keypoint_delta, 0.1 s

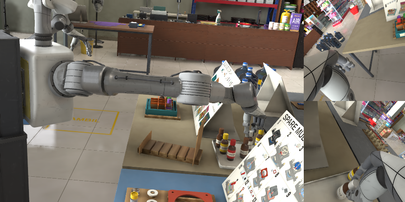R 465 575 1358, 0 100 0, 79 0 61, 9, tips 16 33 134, 17 68 136, 7 47 80, -11 43 71. L -377 408 1942, 0 100 0, -79 0 -61, 104, tips 9 10 133, 25 -112 135, 7 -113 135, -11 -113 131. Base. Camera 655, 2 32 95, 100 -7 0

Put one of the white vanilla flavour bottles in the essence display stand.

R500494500507500506493500495t501503500i500496500m500500500r500500500 L500500500 B500500500
